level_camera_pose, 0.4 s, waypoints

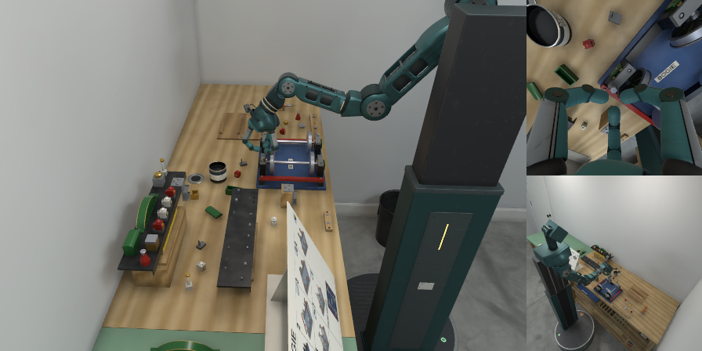R 7 735 1174, -2 100 1, 99 1 14, 19, tips 0 -18 137, 16 9 137, -15 9 136. Base. Camera 854, 1 58 82, 100 -1 0
R502684543498600501599501514019t500500500i500500500m500500500 B500500500

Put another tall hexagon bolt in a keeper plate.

R523684572499600500600501509019m500499500
